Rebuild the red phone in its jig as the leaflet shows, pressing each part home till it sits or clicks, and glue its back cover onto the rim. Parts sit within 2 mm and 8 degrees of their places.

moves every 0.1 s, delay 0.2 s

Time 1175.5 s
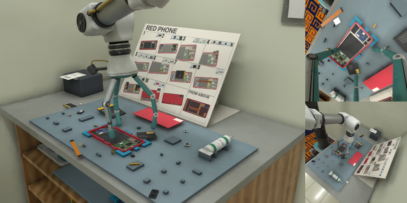C520 R485595448508598485554509584124t500431700i559534699m441534700e510488380

hold
R499500499501500500500
hold
Ri500499500
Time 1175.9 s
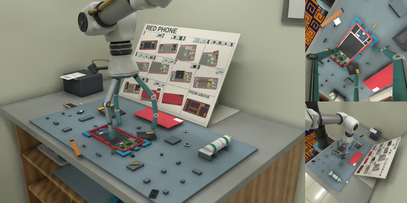C520 R485594448506599488554507584124t500431700i559535699m441534700e511487377

hold
hold
R498501501498500498500
R498502501496500497500
R497503501
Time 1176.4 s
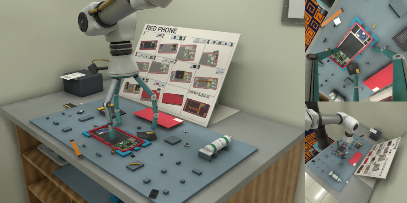C520 R486594448506599488554507584124t500431700i560534699m441534700e511487377

R498502500497500499500
hold
hold
hold
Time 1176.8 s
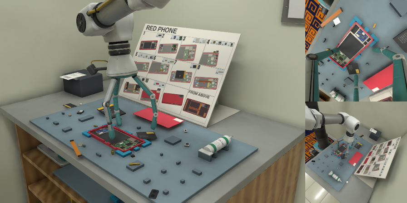C520 R485595448508598485554509584124t500431700i559534699m441534700e510488380

Ri500500501
hold
hold
hold
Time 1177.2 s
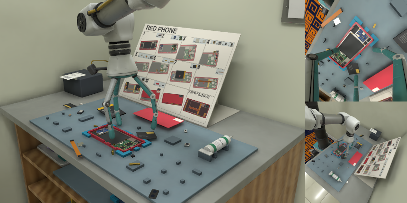C520 R485595448508598484554509584124t500431700i559534699m441534700e510488380

hold
R499502499499500499500
hold
Ri501501500
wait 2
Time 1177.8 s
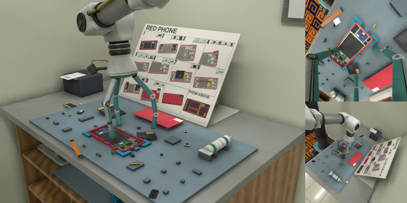C520 R485595449508598485554509584124t500431700i559534700m441534700e510488380

hold
hold
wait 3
R499501498502500501500
R499499498504500502500i501501500
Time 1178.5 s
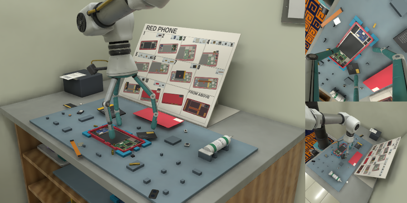C520 R485595448508598484554509584124t500431700i559534700m441534700e510488380

hold
hold
Ri499500500
hold
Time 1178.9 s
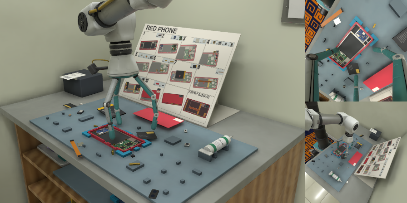C520 R486594448507599488554507584125t500431700i560535700m441534700e511488377

hold
hold
R498502500498500499500
R498503500496500498500
R498503501496500498500
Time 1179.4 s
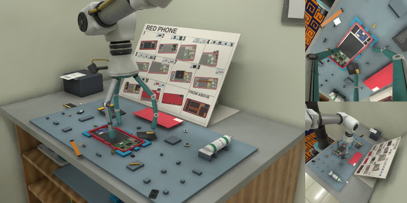C520 R485594448506599488554507584124t500431700i559535700m441534700e511488377

R498502500497500498500
hold
Ri501500500
R499502499
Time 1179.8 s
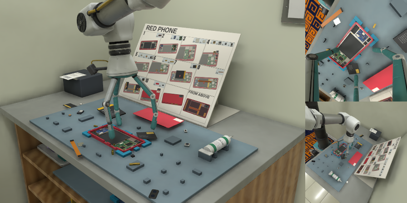C520 R485595449508598484554509584124t500431700i559534699m441534700e510488380

hold
hold
hold
hold
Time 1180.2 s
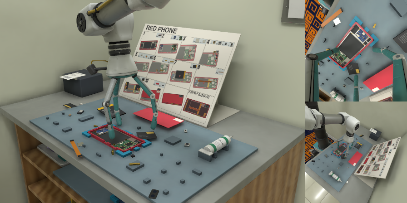C520 R485595448508598484554509584124t500431700i559534699m441534700e510488380

hold
hold
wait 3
Ri501500501
hold
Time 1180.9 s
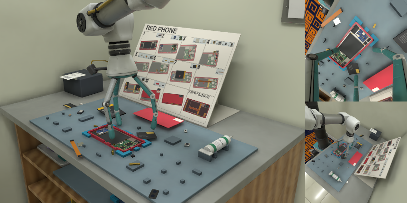C520 R485595448508598484554509584124t500431700i559534699m441534700e510488380

hold
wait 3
R499501498501500501500i502500500
R499499498503500502500
R499499498504500502500
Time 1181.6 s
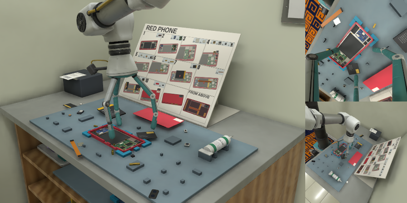C520 R485595449508598485554509584124t500431700i559534700m441534700e510488380

Ri500500499
R499500499i499500500
hold
hold
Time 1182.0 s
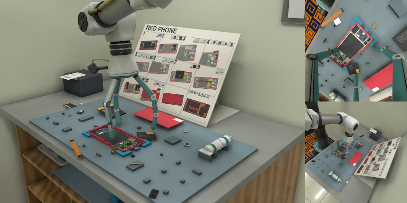C520 R485594448506599488554507584125t500431700i560534699m441534700e511488377

hold
hold
R498502500497500498500
R498503501495500497500e496499517
hold
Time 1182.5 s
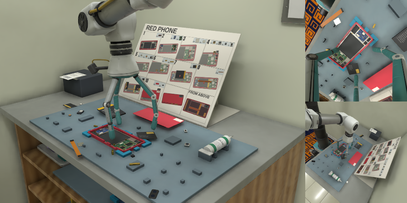C520 R486594448506599488554507584124t500431700i560534700m441534700e511488376

hold
hold
Ri500502500
hold
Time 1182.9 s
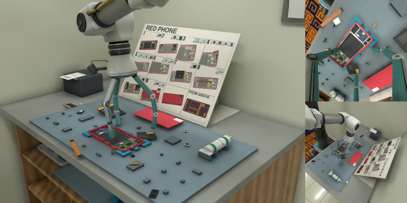C520 R485595449508598485554509584124t500431700i559533700m441534700e510487380

hold
Ri500502500
hold
Ri500503500
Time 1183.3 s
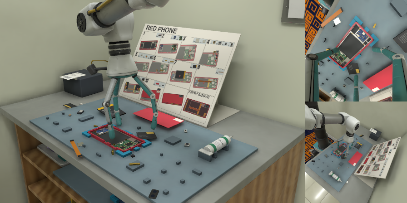C520 R485595448508598485554509584124t500431700i559533700m441534700e510487380

hold
hold
hold
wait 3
Ri500503500
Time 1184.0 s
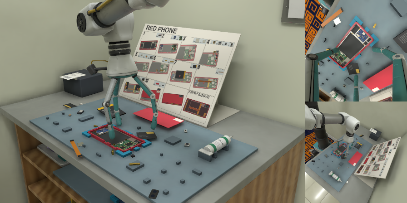C520 R485595448508598485554509584124t500431700i559534699m441534700e510487380

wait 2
Ri500504500
hold
R499500499501500501500
R499499498503500502500
R499499498504500502500i501503500
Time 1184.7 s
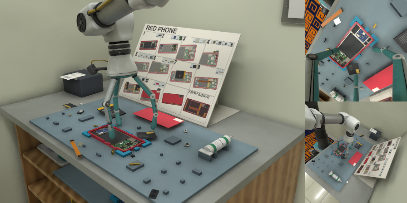C520 R485595448508598485553509584124t500431700i559534699m441534700e510487380

R499499498i501498500
Ri500497500
hold
hold
